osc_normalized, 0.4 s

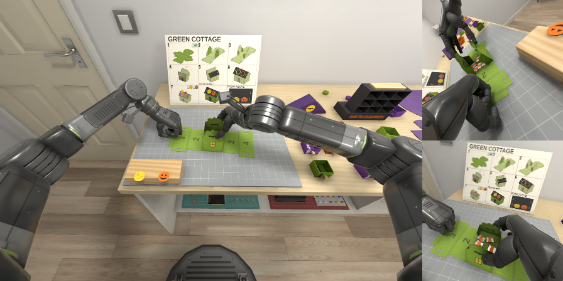R 514 -28 86, 5 50 -86, 100 -10 0, 72, tips 15 12 125, 21 99 125, 4 100 125, -13 108 121, -28 92 108. L 540 155 8, 0 3 -100, 10 99 3, 0, tips 16 -25 107, 20 -36 72, 6 -43 75, -10 -40 66, -21 -39 60. Base. Head 0 45. Camera 110 0 492, 65 0 -76, 0 -100 0

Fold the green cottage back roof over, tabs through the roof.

[0.000, 0.000, 0.000, 0.000, 0.000, 0.000, -0.20, 0.000, 0.000, 0.000, 0.000, 0.000, 0.000, 0.000, 0.000, 0.000, 0.000, 0.000, 0.000, 0.000, 0.000, 0.000, 0.002, -0.036, -0.017, 0.000, 0.000, 0.000, 1.00, 0.000, 0.000, 0.000, 0.000, 0.000, 0.000, 0.000, 0.000, 0.000, 0.000, 0.000, 0.000, 0.000, 0.000, 0.000, 0.000, 0.000, 0.000, 0.000, 0.000]
